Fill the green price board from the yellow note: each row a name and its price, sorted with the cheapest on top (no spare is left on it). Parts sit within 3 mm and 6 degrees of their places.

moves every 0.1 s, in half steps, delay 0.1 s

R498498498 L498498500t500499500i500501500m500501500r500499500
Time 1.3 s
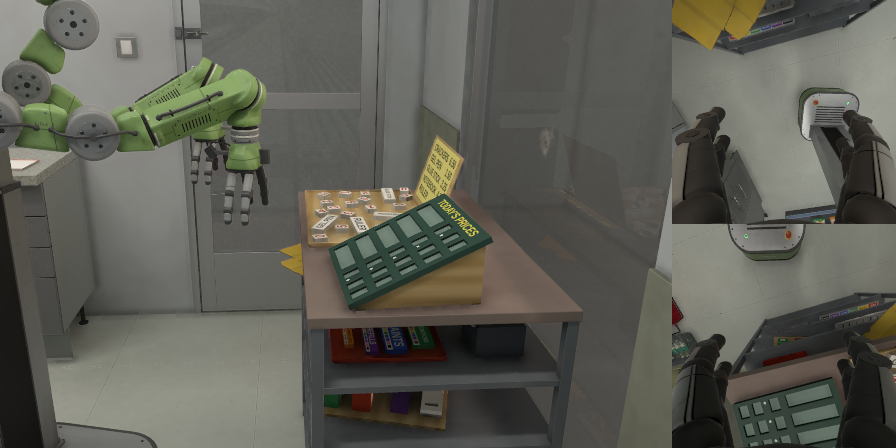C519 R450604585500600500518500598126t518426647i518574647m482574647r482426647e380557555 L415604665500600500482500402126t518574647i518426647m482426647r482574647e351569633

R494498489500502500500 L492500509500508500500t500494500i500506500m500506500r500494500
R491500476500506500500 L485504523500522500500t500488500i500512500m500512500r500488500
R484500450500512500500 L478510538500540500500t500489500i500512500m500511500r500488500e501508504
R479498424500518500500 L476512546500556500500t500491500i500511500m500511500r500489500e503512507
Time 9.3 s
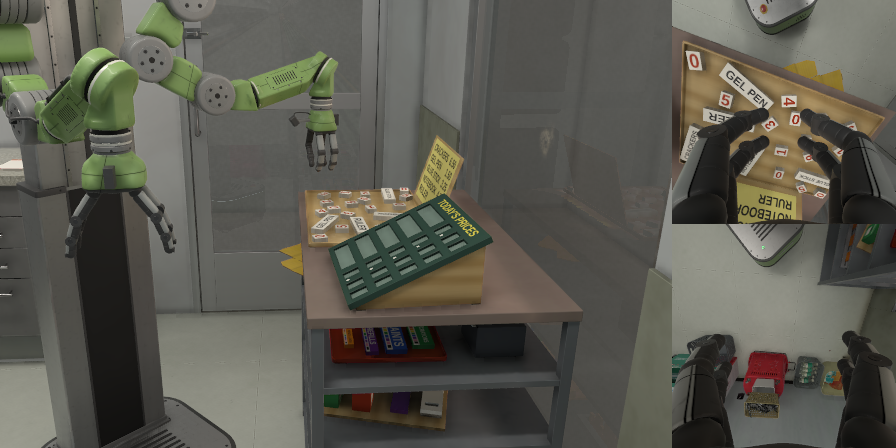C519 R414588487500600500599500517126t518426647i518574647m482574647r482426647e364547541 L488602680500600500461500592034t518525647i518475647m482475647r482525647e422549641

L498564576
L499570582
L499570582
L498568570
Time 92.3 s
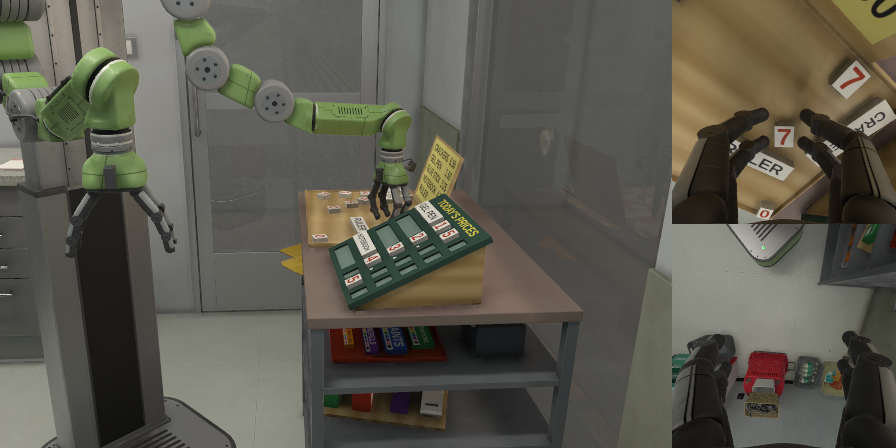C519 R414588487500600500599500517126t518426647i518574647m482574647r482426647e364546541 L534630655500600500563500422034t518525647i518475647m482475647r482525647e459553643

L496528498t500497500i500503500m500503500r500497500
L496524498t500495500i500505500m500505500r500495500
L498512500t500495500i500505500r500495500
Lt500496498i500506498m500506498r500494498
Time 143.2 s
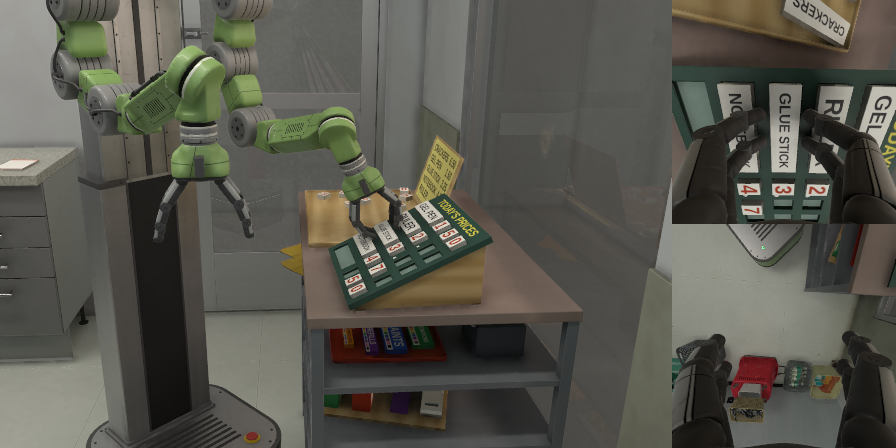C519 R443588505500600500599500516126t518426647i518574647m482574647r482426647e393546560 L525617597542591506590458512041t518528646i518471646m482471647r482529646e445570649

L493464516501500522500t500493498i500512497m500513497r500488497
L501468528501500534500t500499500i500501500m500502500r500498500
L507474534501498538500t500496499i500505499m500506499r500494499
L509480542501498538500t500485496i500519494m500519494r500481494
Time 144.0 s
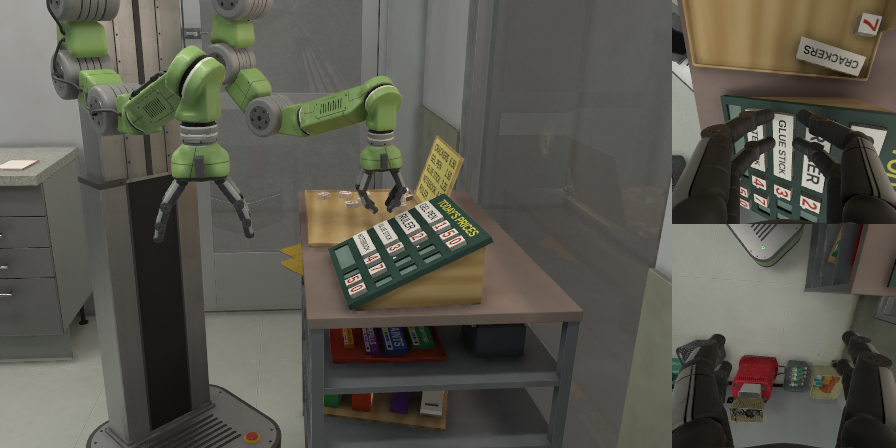C519 R443588505500600500599500516126t518426647i518574647m482574647r482426647e393546560 L525608610500600506599499512028t518523646i518479645m482480646r482521645e457562644

L506490604497500522500
L502496616496500510500
L500500620496500504500
L498504620
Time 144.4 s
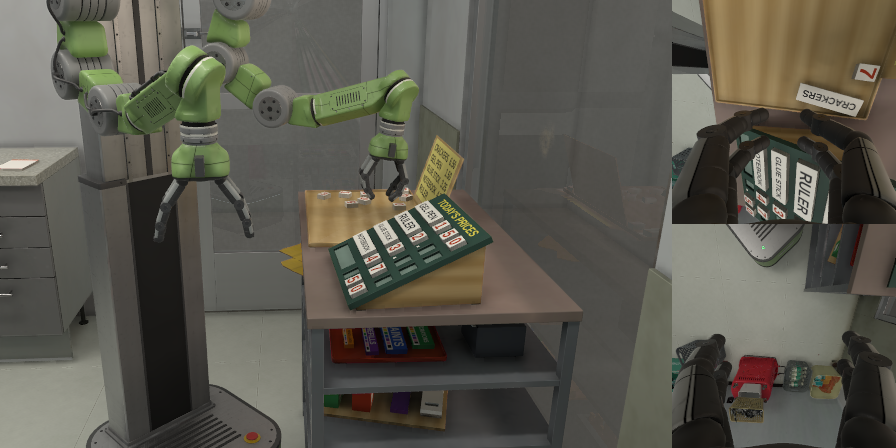C519 R443588505500600500599500516126t518426647i518574647m482574647r482426647e393546560 L526607632487599502598513513034t518525646i518475646m482475646r482525647e461557648

L498506620498500500500
L498510618496500500500
L496514618496502500500
L494516618498502498500
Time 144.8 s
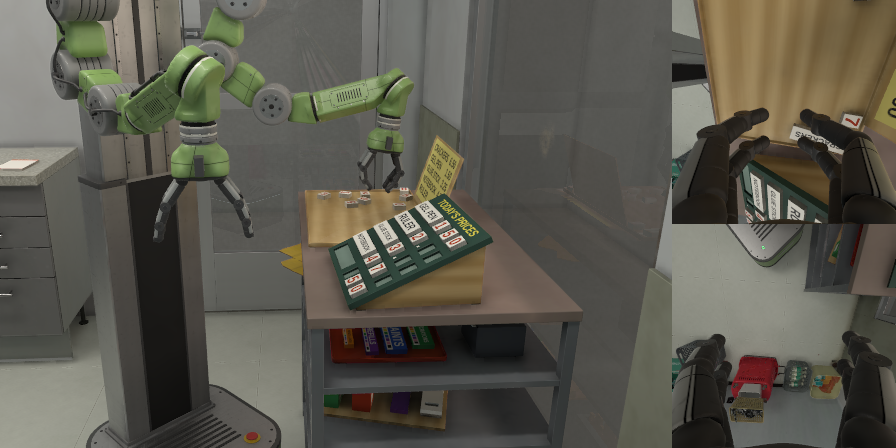C519 R443588505500600500599500516126t518426647i518574647m482574647r482426647e393546560 L525608656486599498598515512034t518525646i518475646m482475646r482525647e458557653

L494516618498500498500
L492516618498500498500
L492518618496502498500
L490520616
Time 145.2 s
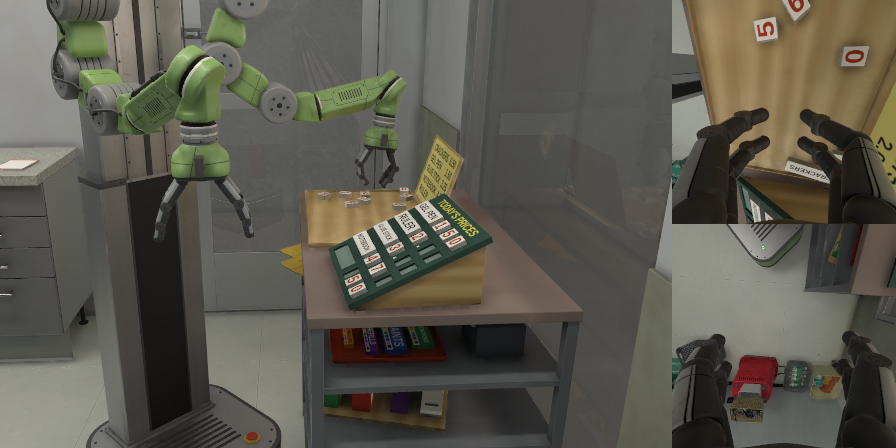C519 R443588505500600500599500516126t518426647i518574647m482574647r482426647e393546560 L524612680486599495598514512034t518525646i518475646m482475646r482525647e459557659

L490522616498500496500
L492522616
L490522616500500496500
L490524614506502494500
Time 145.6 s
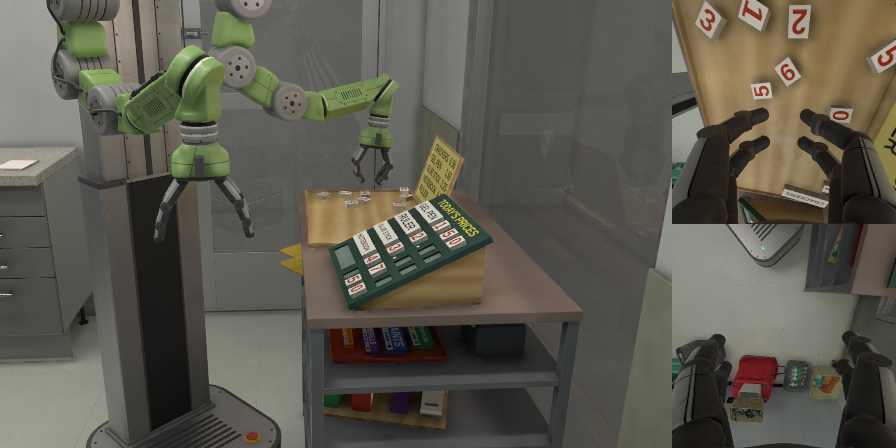C519 R443588505500600500599500516126t518426647i518574647m482574647r482426647e393546560 L523617703488599492599513511034t518525646i518475646m482475646r482525647e464557667

L490526610516502489500
L489528602528502487500
L491528588536502489500
L494530564534502491500
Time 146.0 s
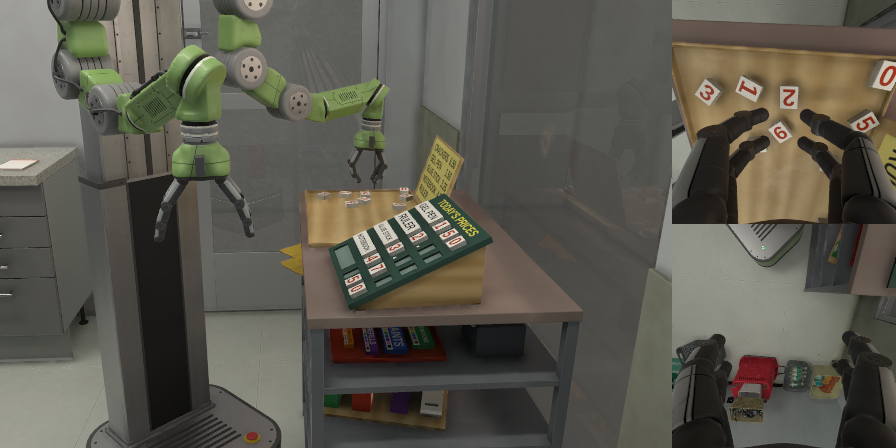C519 R443588505500600500599500516126t518426647i518574647m482574647r482426647e393546560 L521622726494600503599506511034t518525646i518475646m482475646r482525647e466558674

L499534536526502493500
L501530516516500495500
L500516504
L500504500504500498500
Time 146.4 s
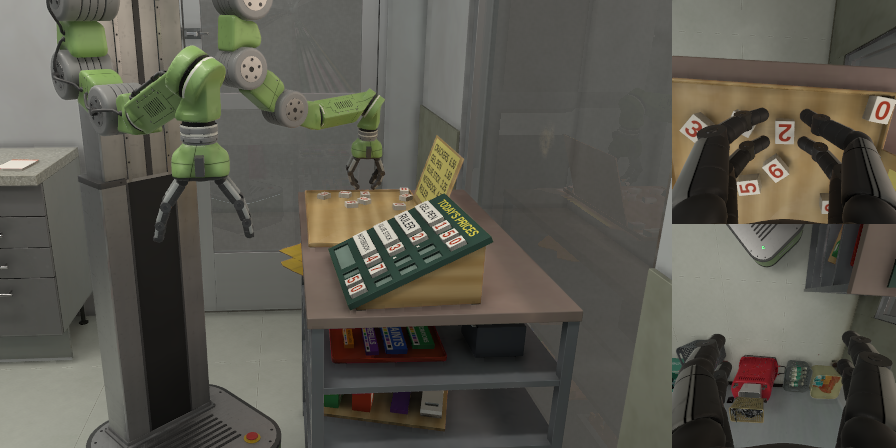C519 R443588505500600500599500516126t518426647i518574647m482574647r482426647e393546560 L521629733497598518599501511034t518525646i518475646m482475646r482525647e464562673

hold
hold
L498514500
L498530500t500498500i500503500m500502500r500497500
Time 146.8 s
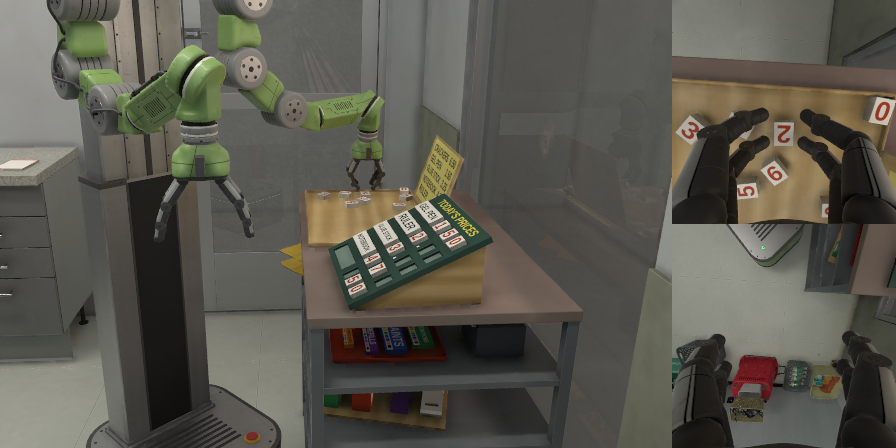C519 R443588505500600500599500516126t518426647i518574647m482574647r482426647e393546560 L521629733498598519599500511034t518525646i518475646m482475646r482525647e463562672

L498528498t500495500i500505500m500504500r500495500
L498512500m500504500r500495500
Lt500499500i500501500m500501500r500498500
L496496500t500492497i500512496m500512496r500487496
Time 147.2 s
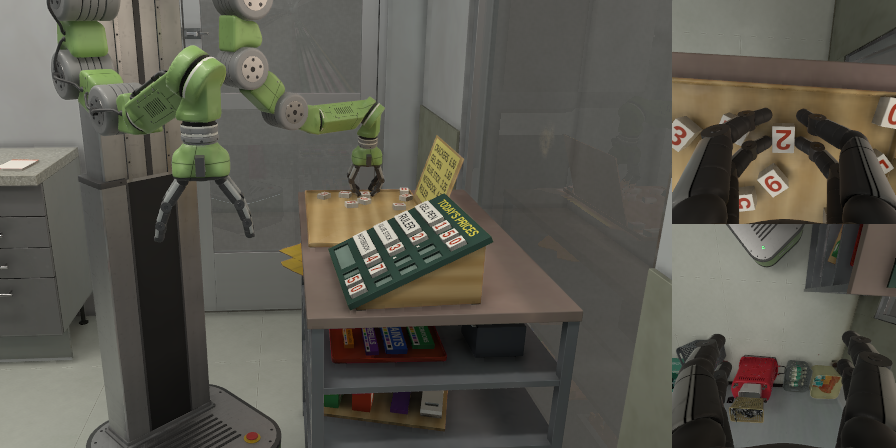C519 R443588505500600500599500516126t518426647i518574647m482574647r482426647e393546560 L521634733498598519599500511025t518521646i518479646m482478646r482521647e463563672

L496488498t500484494i500524490m500524491r500476490
L498478500t500479491i500529486m500531486r500469485
L498462500t500506503i500491504m500500501r500501501
L498454500
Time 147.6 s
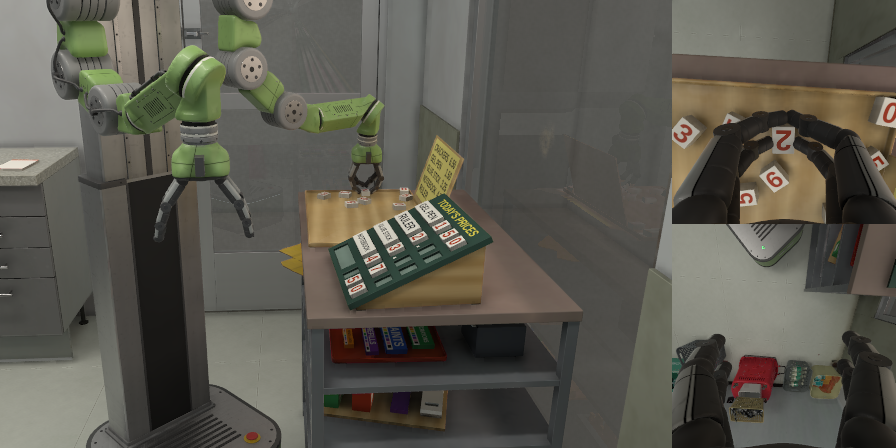C519 R443588505500600500599500516126t518426647i518574647m482574647r482426647e393546560 L521631733498598519599500511000t518508642i518497640m482481646r482518646e463563672

L498466500m500500501
hold
Lm500502500
hold
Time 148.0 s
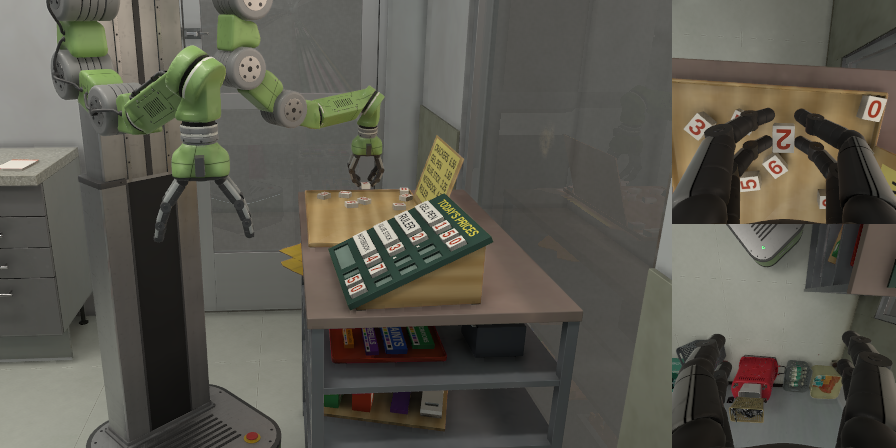C519 R443588505500600500599500516126t518426647i518574647m482574647r482426647e393546560 L521626733498598519599500511021t518519647i518481647m482479647r482520647e463562672

Lr500499499
Lm500503499
L496498498r500498499
Lm500503499
Lr500497499
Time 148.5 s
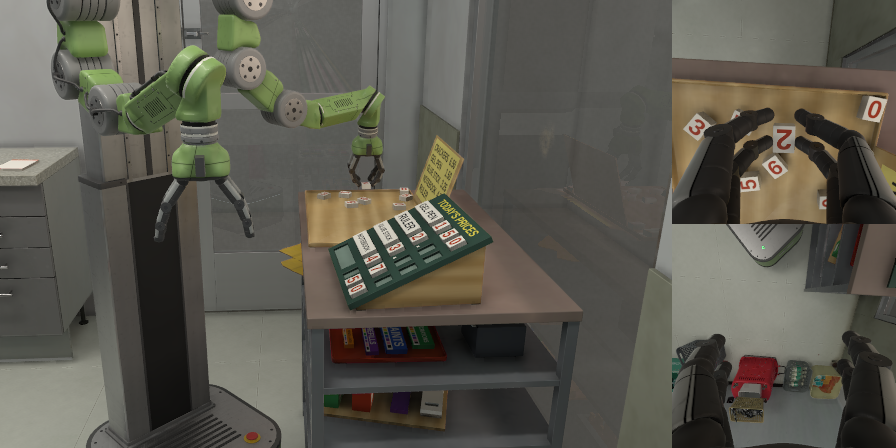C519 R443588505500600500599500516126t518426647i518574647m482574647r482426647e393546560 L521626733498598519599500511022t518519647i518481647m482480647r482521647e463562672

Lm500503499
hold
Lr500497499
L498496486494498500500r500496499
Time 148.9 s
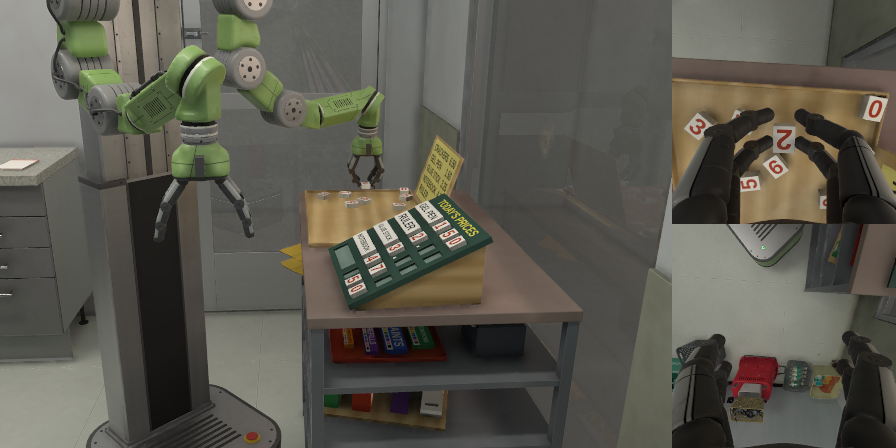C519 R443588505500600500599500516126t518426647i518574647m482574647r482426647e393546560 L521626733498598519599500511022t518519647i518481647m482480647r482521647e463562672

L499492460482496505500m500503499
L500488436472490507500
L501484422468484509500m500504499
L501482410472476509500r500496499
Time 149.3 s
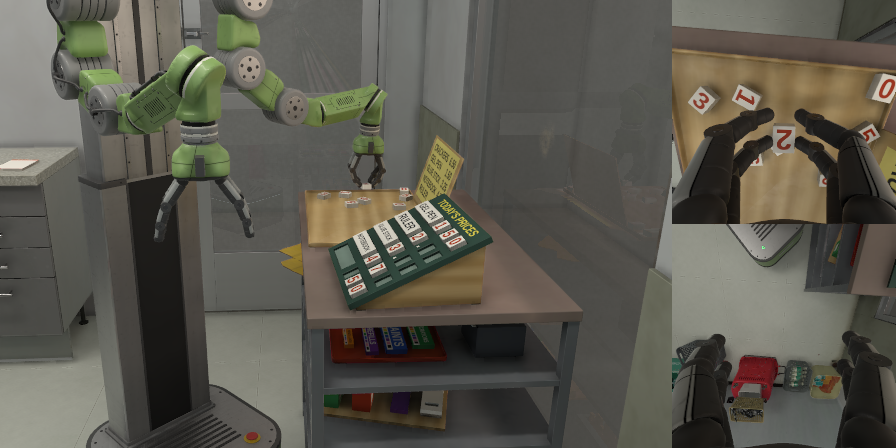C519 R443588505500600500599500516126t518426647i518574647m482574647r482426647e393546560 L521624724494600506599505515022t518519647i518481647m482480647r482520647e464560672

L501482398482472509500
L498480388492468508500r500495499
L498478382500468506500
L500476380504468506500
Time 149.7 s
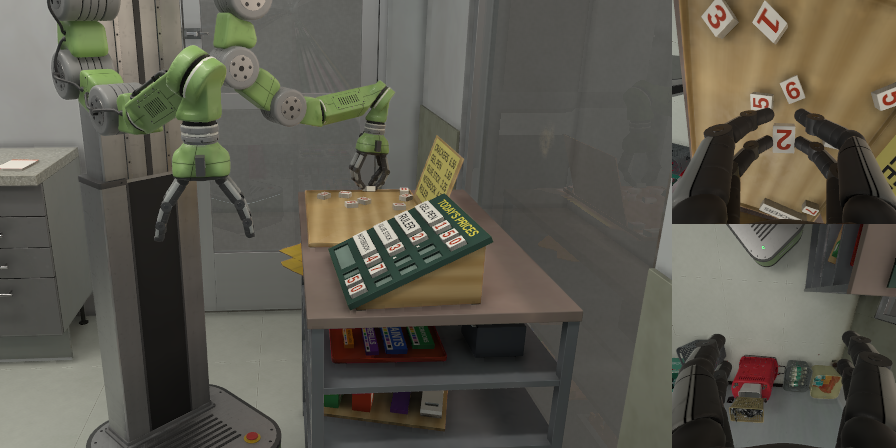C519 R443588505500600500599500516126t518426647i518574647m482574647r482426647e393546560 L521621702489599494593513534022t518519647i518481647m482480647r482520647e463560667

L500478380506468506500
L500478380506468504500
L500480382506468502500m500505498r500495499
L500480382508468502500
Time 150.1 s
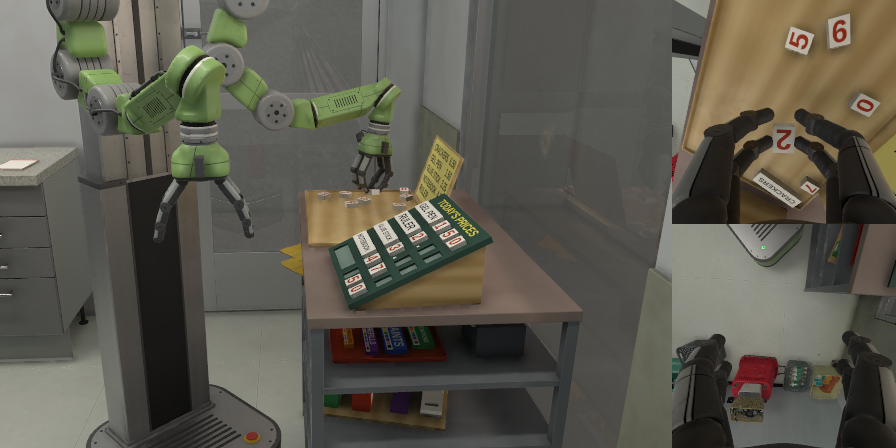C519 R443588505500600500599500516126t518426647i518574647m482574647r482426647e393546560 L522616678487599497583513554022t518519647i518481647m482480647r482520647e457561659

L498480382508468502500
L500480380508468502500
L500482380508468502500r500494499
L500482380508468500500m500505499e511492480
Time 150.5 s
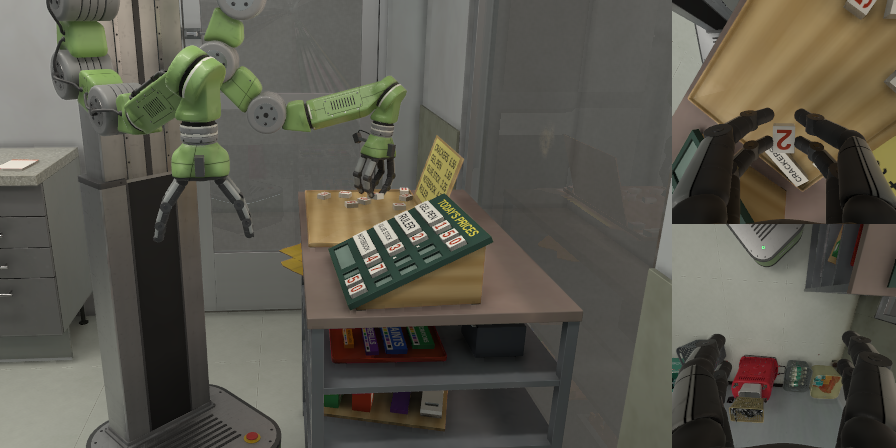C519 R443588505500600500599500516126t518426647i518574647m482574647r482426647e393546560 L522612654486599501569509572022t518519647i518481647m482480646r482520647e454562654

L500482380508468498500e515486477
L500482380508468498500r500494498e521484473
L500484382508468498500e527488469
L500486380506468498500e533486463
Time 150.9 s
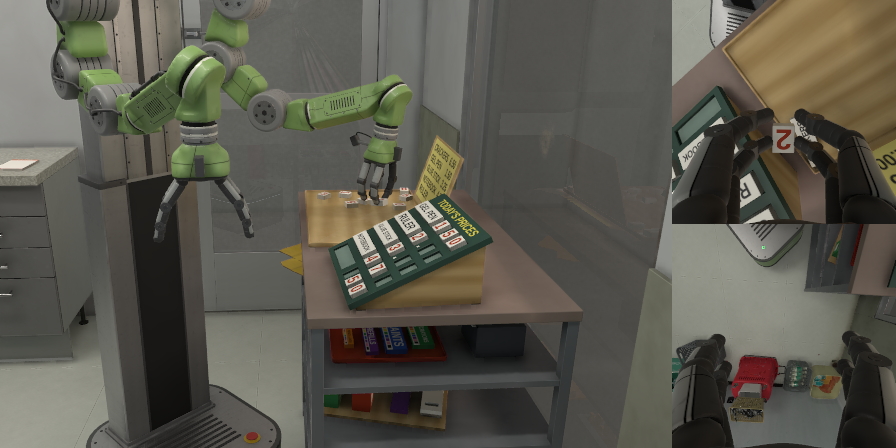C519 R443588505500600500599500516126t518426647i518574647m482574647r482426647e393546560 L522609629487599505551502586022t518519647i518481647m482480647r482519647e457560649

L500488380506468496500e535486457
L500488380506468496500
L500490380506468496500
L502492380506468494500m500506499r500494498
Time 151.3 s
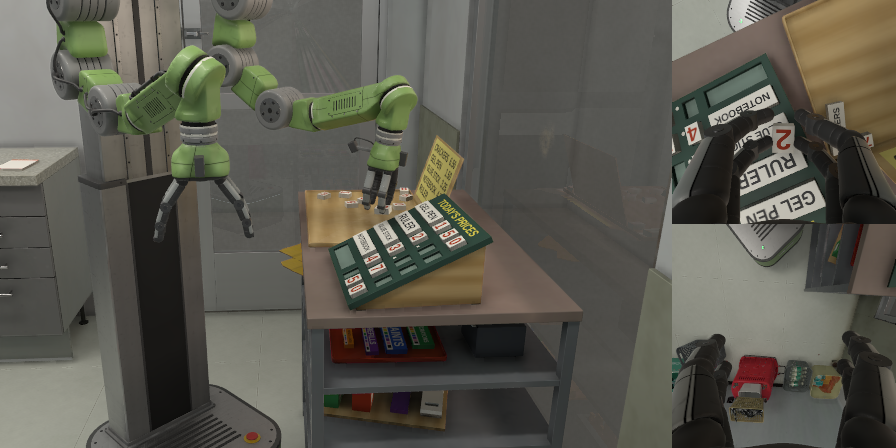C519 R443588505500600500599500516126t518426647i518574647m482574647r482426647e393546560 L523607605487599508530496595022t518519647i518481647m482480647r482519647e464557641

L502496380506468494500m500507498
L502498380504468492500
L502502382502468488500
L500508390497470482500r500495497
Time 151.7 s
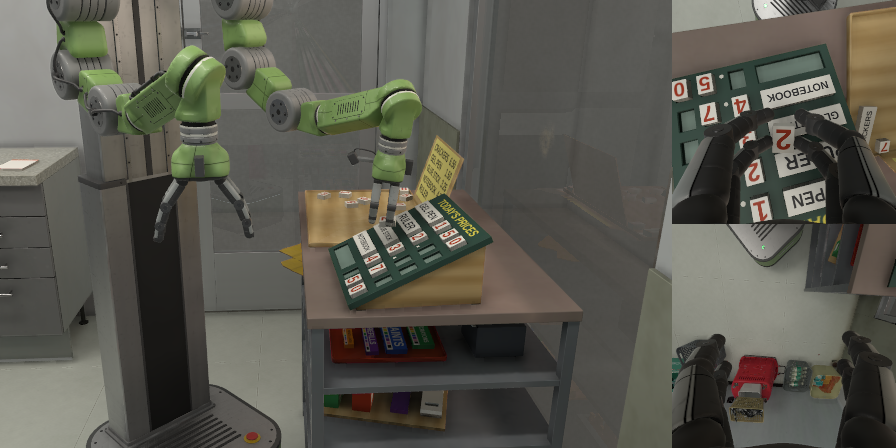C519 R443588505500600500599500516126t518426647i518574647m482574647r482426647e393546560 L523607581490599510508490599022t518519647i518481647m482480647r482519647e472556627

L501512402495474476500
L501516418491478468500m500507498
L502522428489484464500r500494498
L504530446489490468500m500507498
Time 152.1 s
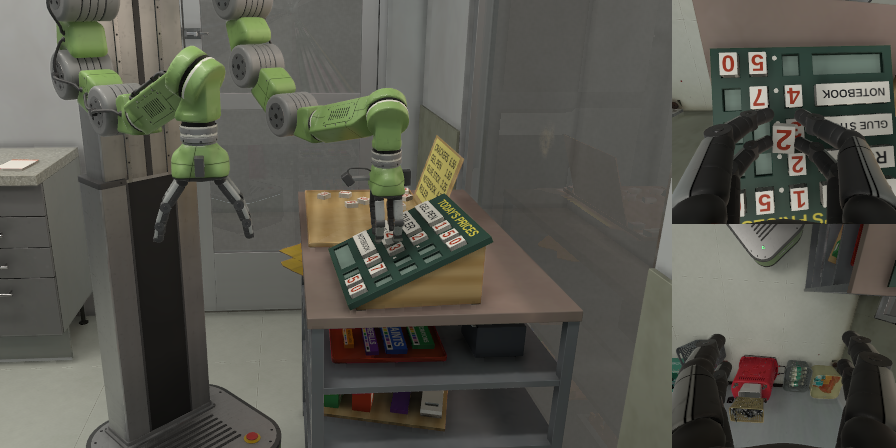C519 R443588505500600500599500516126t518426647i518574647m482574647r482426647e393546560 L524610561506600507489493599022t518519647i518481647m482480647r482520646e472557616

L511536468491496476500r500494499
L512530488494498486500
L508516496m500507498
hold
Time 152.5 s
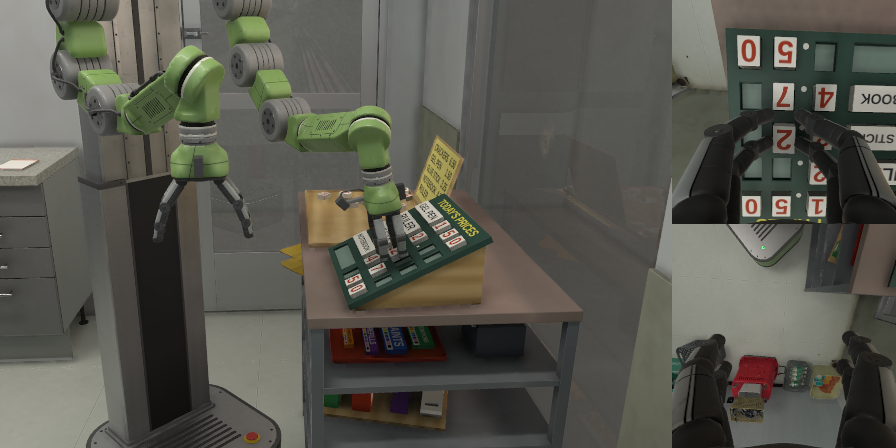C519 R443588505500600500599500516126t518426647i518574647m482574647r482426647e393546560 L526616555519598504485499599022t518519647i518481647m482481647r482520646e469560615

L500500502498502498500r500493499
L498498504
hold
Lr500493498
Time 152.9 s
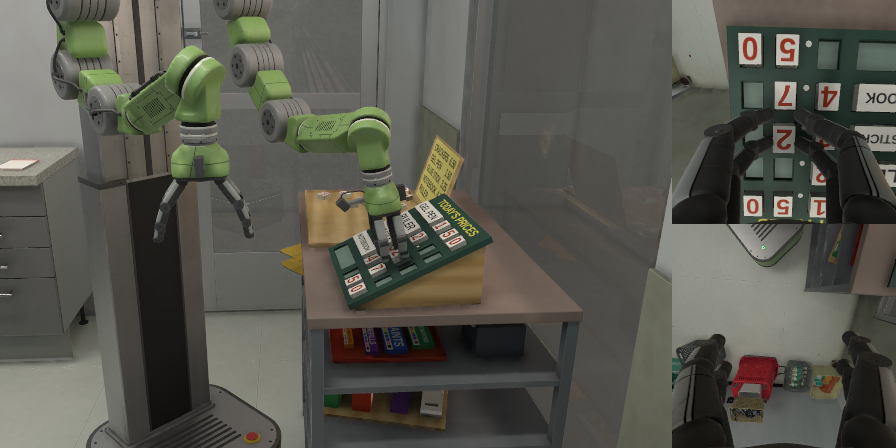C519 R443588505500600500599500516126t518426647i518574647m482574647r482426647e393546560 L527616554520598502486501599022t518519647i518481647m482481647r482520647e468560616

hold
L500500502
L502500504
hold
hold
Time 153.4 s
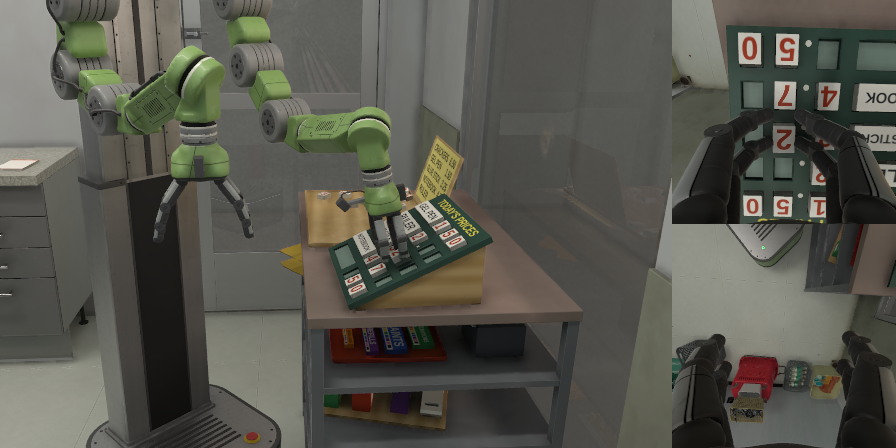C519 R443588505500600500599500516126t518426647i518574647m482574647r482426647e393546560 L527617555520598502486500599022t518519647i518481647m482481647r482520647e468560616

Lr500492497
hold
L498500502
L502504504502500500500
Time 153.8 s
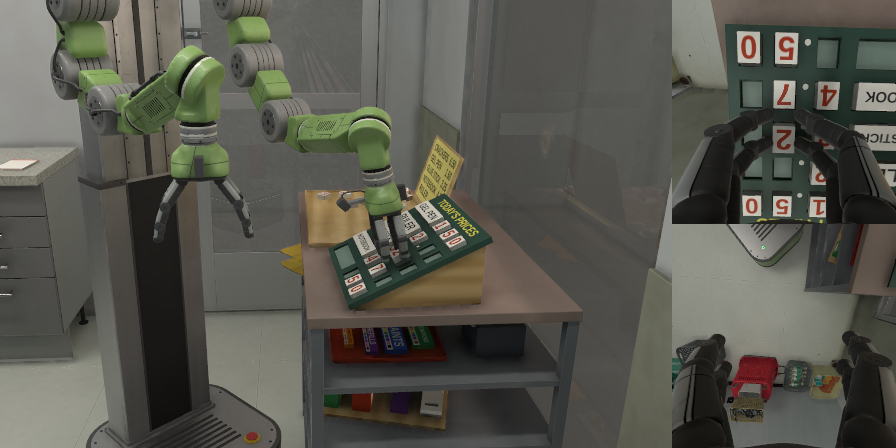C519 R443588505500600500599500516126t518426647i518574647m482574647r482426647e393546560 L527617555520598502486501599022t518519647i518481647m482480647r482519647e469560616

L504508504
L506508504
L504508502
L502504502500500500500
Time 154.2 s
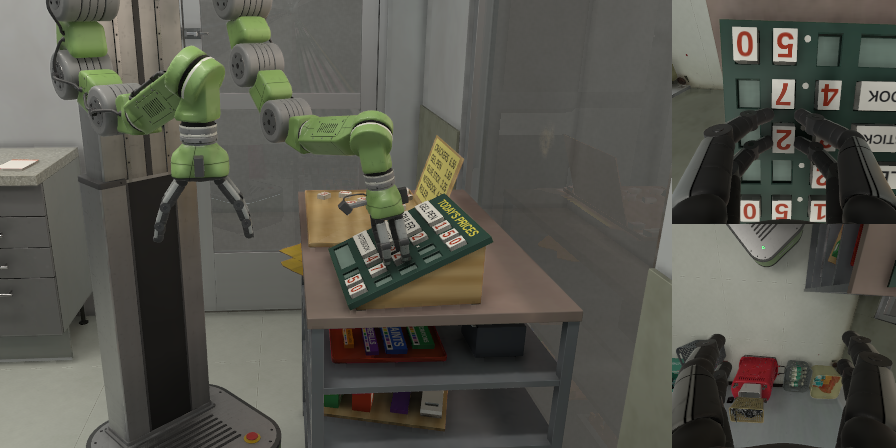C519 R443588505500600500599500516126t518426647i518574647m482574647r482426647e393546560 L528618555520598503486499599022t518519647i518481647m482480647r482519646e469560615

Lm500508497
hold
hold
Lt500503500i500497500m500505498r500495498
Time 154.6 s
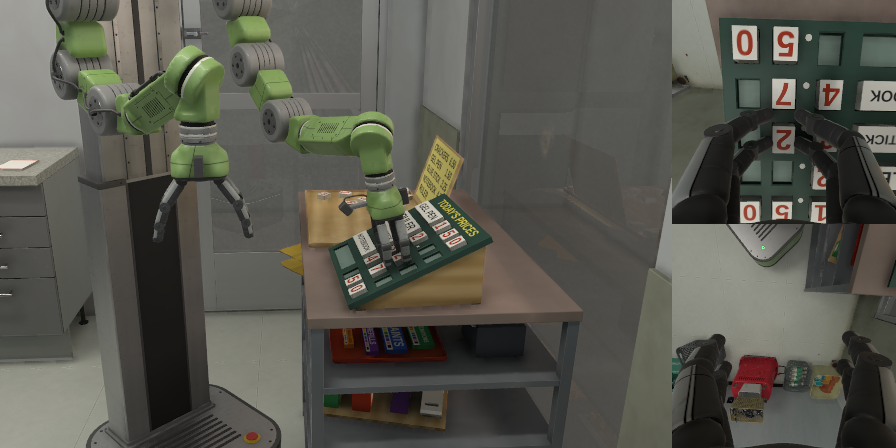C519 R443588505500600500599500516126t518426647i518574647m482574647r482426647e393546560 L528619555520598503486499599022t518519647i518481647m482480646r482519646e469560615

Lt500505500i500495500m500502498r500499498
Lt500505500m500501499
Lm500500499r500500499
L498498502t500502500i500498500m500499500r500501500
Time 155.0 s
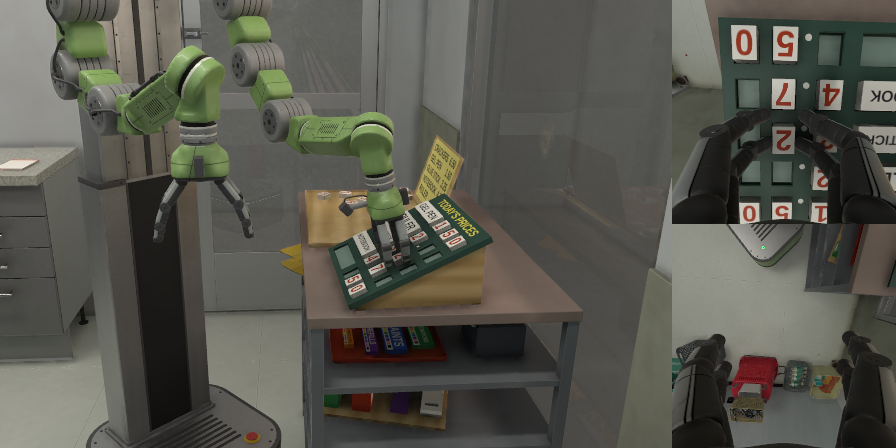C519 R443588505500600500599500516126t518426647i518574647m482574647r482426647e393546560 L528619555520598503486499599031t518524647i518477647m482480645r482520645e469560615

L498496502t500502500i500498500m500497500r500503500
L496492502i500498500m500497501r500504501
L492482500m500496501r500504501
L486472502500500502500t500502500i500497500m500495501r500505501
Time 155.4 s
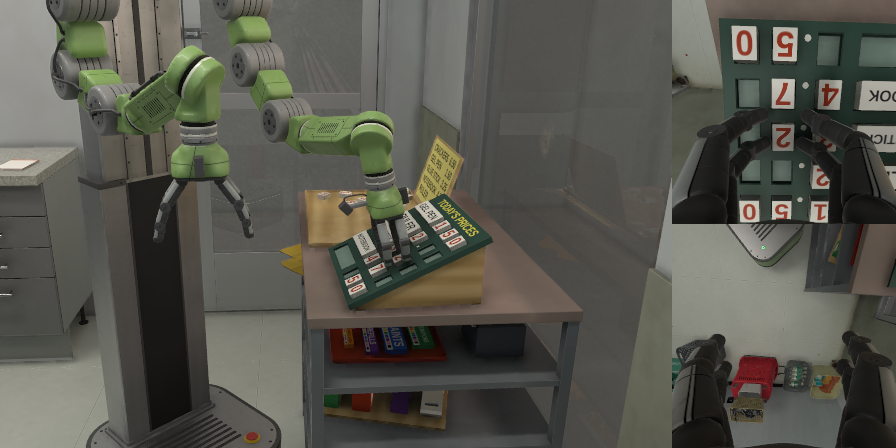C519 R443588505500600500599500516126t518426647i518574647m482574647r482426647e393546560 L528618555520598503486499599035t518526647i518475647m482477646r482523646e469560615

L491460518502496512500t500503500i500497500m500495501r500505501
L495456540505492524500
L504460560505484530500r500502500
L506470572505478532500
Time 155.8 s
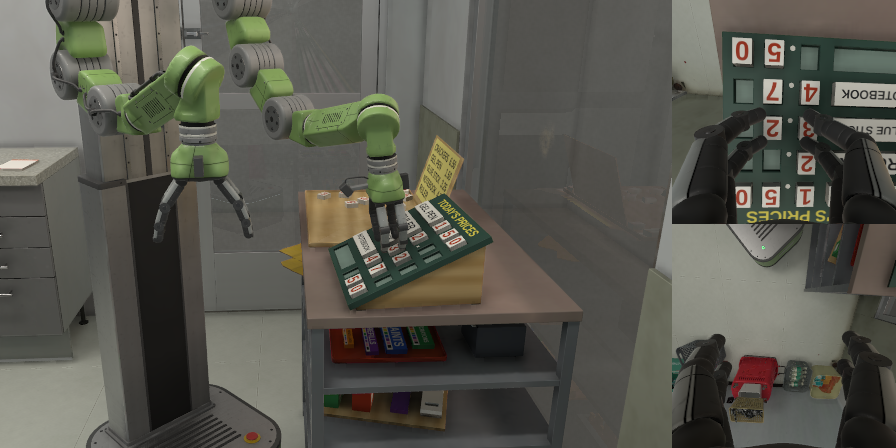C519 R443588505500600500599500516126t518426647i518574647m482574647r482426647e393546560 L526611560510599506483496598041t518529647i518472647m482472647r482528647e471559616

L509476584505472528500
L507480594507468522500
L504484608504464514500
L502486616504460506500e486496561
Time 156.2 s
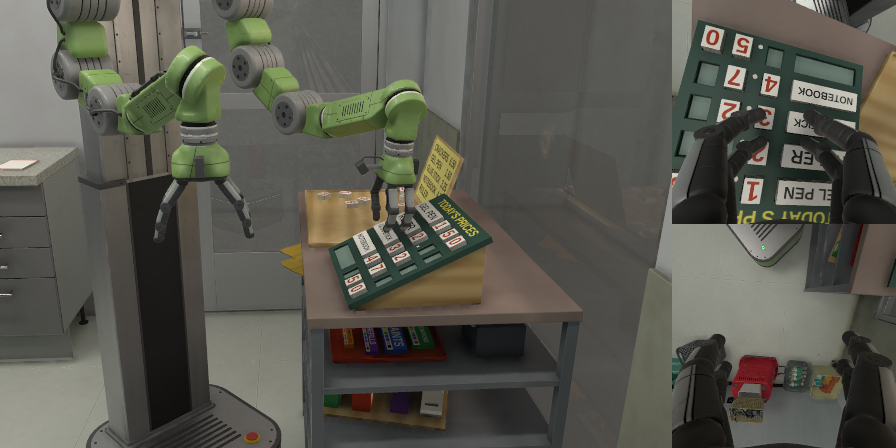C519 R443588505500600500599500516126t518426647i518574647m482574647r482426647e393546560 L527606577491599509465489593041t518529647i518472647m482472647r482529647e475557621

L498490620504460502500e474490565
L496492622504460500500e468484563
L496498622504460500500e466488561
L494500622504460500500e466488555
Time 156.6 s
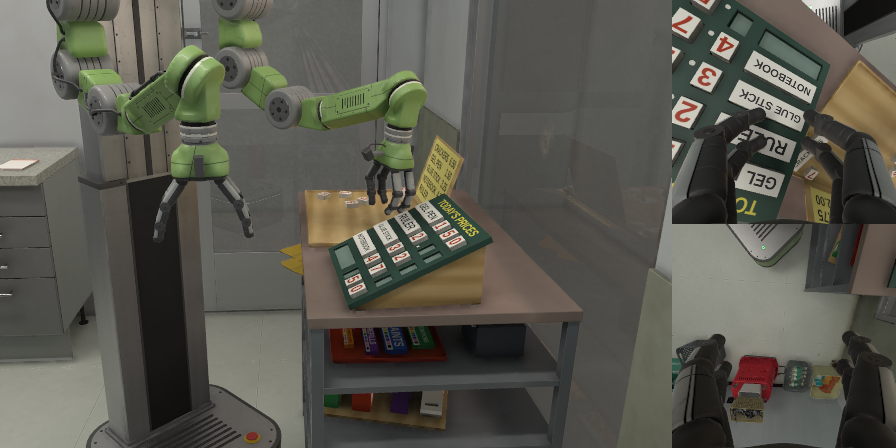C519 R443588505500600500599500516126t518426647i518574647m482574647r482426647e393546560 L527604601488599506441488580041t518529647i518472647m482472647r482529647e470556635

L492504620502460500500e464494551
L492506620502460500500
L490510620502460500500
L488512620504460500500
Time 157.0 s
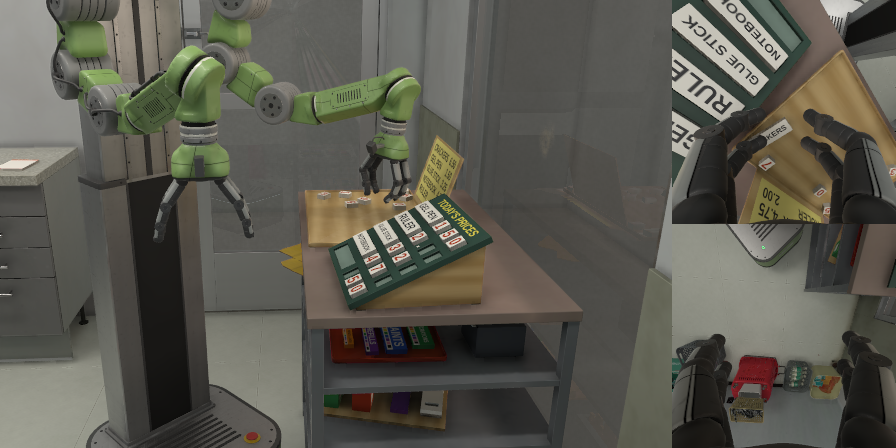C519 R443588505500600500599500516126t518426647i518574647m482574647r482426647e393546560 L526605625487599503421488560041t518529647i518472647m482472647r482529647e462555646

L484514621502460500500
L484516619502460502500
L482518617502462502500
L480520617502462500500
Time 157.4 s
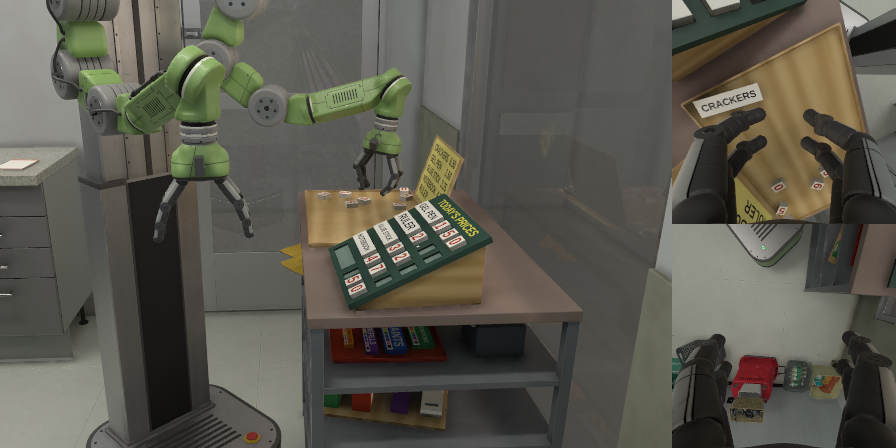C519 R443588505500600500599500516126t518426647i518574647m482574647r482426647e393546560 L523608649486599500407487536041t518529647i518472647m482472647r482529647e456557652

L478522617502460500500
L476526615502460500500
L476528615502460500500e495508516
L474530611500462498500
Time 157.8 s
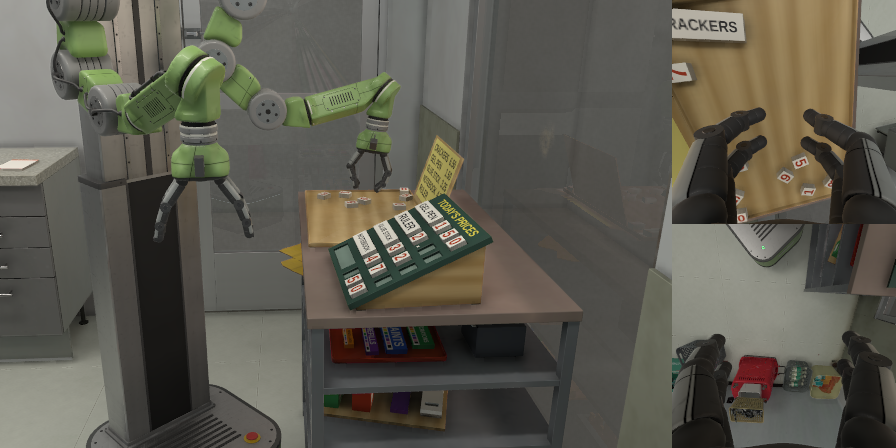C519 R443588505500600500599500516126t518426647i518574647m482574647r482426647e393546560 L519613672486599496401487509041t518529647i518472647m482472647r482529647e453560656

L472532605496462492500
L471536597494466486500
L471538585489470484500
L472542571487476484500
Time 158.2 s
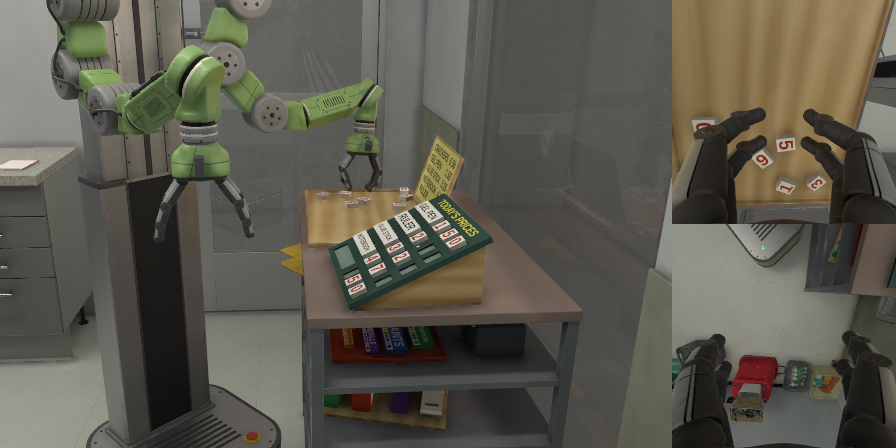C519 R443588505500600500599500516126t518426647i518574647m482574647r482426647e393546560 L514620692494599488402493484041t518529647i518472647m482472647r482529647e452563660

L480542549490484486500
L487540526494492490500
L494526508498498494500
hold
